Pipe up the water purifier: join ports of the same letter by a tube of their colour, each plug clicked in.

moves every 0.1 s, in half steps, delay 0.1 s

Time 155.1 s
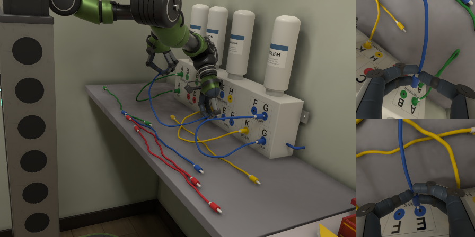C519 R534593533511599505465499594002t500488628i512503630m488511631e486502477 L491567576525596510413518546003t500513628i512496631m488489630e408506545

hold
hold
Rm500495497
hold
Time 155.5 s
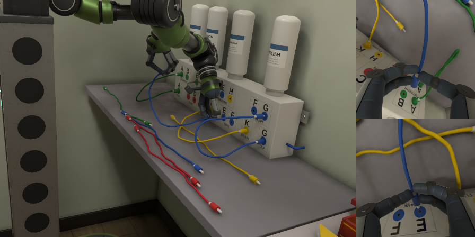C519 R534593534511599505465499594003t500487629i512503631m488511631e486502477 L491567576524596511413517546003t500513628i512496631m488489630e408506545

R499498497 L499498497
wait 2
R504500500
R510502502499500502500
R514502504
R515500507
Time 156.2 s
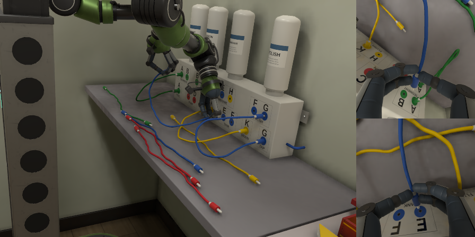C519 R535593534511599505465499594003t500487629i512503631m488511631e486501478 L491567576524596511413517546003t500513628i512496631m488489630e408506545

R515502507
R513504506
R511504505
R511502505
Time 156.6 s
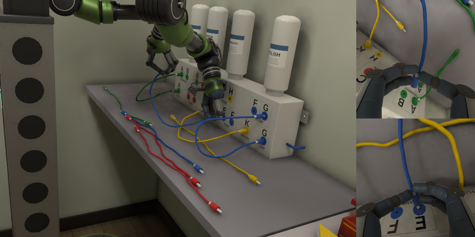C519 R537594535510599505465499594003t500487629i512503631m488511631e489500480 L491567576524596511413517546003t500513628i512496631m488489630e408506545

R513500506
R518498508
R522496510
R525494512t500507496i500494496m500494497
